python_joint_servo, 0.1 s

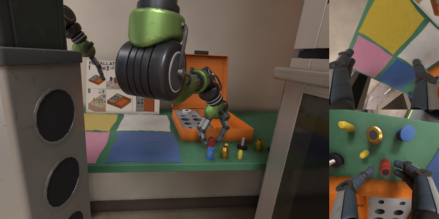R joints 16 -15 103 -31 -62 -125, 386 -360 41, 0 0 -100, -47 88 0, 44, tips 0 -31 146, 12 30 147, -12 30 146. L joints 4 -6 127 29 -92 139, 442 194 233, 0 0 -100, 70 -71 0, 126, tips 0 75 145, 12 -74 147, -12 -74 147. Torso joints 766. Base. Camera -312 -287 343, 95 16 -27, 18 -98 5
right.servo_j([0.277, -0.257, 1.792, -0.550, -1.076, -2.189])
right.gripper.move(0.044)
right.move_thumb(0.000, -0.031, 0.146)
right.move_index(0.012, 0.030, 0.147)
right.move_middle(-0.012, 0.030, 0.146)
left.servo_j([0.072, -0.103, 2.222, 0.507, -1.611, 2.434])
left.gripper.move(0.126)
left.move_thumb(0.000, 0.075, 0.145)
left.move_index(0.012, -0.074, 0.147)
left.move_middle(-0.012, -0.074, 0.147)
torso.move(0.766)
base.move(0.000, 0.000, 0.000)

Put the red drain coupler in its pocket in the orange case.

right.servo_j([0.277, -0.258, 1.790, -0.551, -1.073, -2.187])
right.gripper.move(0.038)
right.move_thumb(0.000, -0.027, 0.146)
right.move_index(0.012, 0.026, 0.147)
right.move_middle(-0.012, 0.026, 0.146)
